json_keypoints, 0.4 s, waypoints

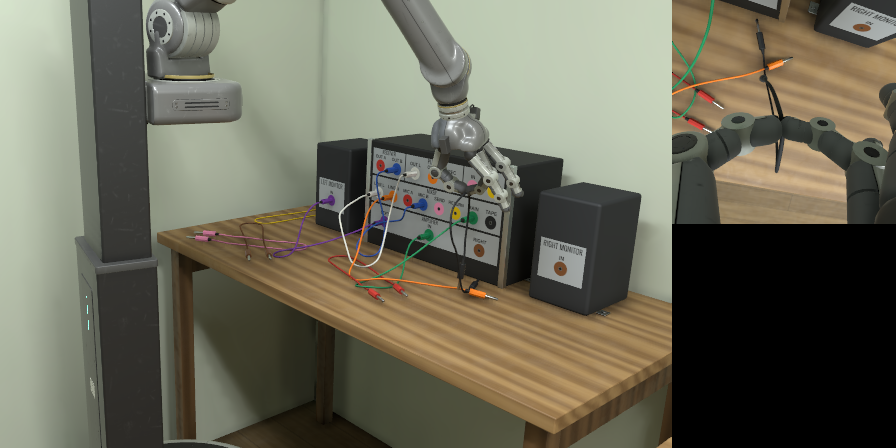R 552 -346 261, 34 6 -94, 41 -91 9, 0, tips 0 -13 158, 30 95 177, 0 6 162, -30 94 177. Camera -419 -1528 599, 47 84 -27, 88 -48 3
{"arm": {"points": [511.9, -354.0, 373.4, 548.3, -337.2, 259.8, 556.6, -355.3, 261.6], "thumb": [0.0, -13.4, 158.2], "index": [30.3, 94.6, 176.6], "middle": [0.0, 5.9, 162.0], "ring": [-30.3, 94.3, 176.6]}}

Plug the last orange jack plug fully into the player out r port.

{"arm": {"points": [512.3, -431.7, 362.9, 546.1, -416.0, 248.4, 554.8, -434.2, 250.2], "thumb": [0.0, -2.5, 151.7], "index": [30.3, 93.8, 176.5], "middle": [0.0, -12.8, 149.1], "ring": [-30.3, 93.7, 176.1]}}
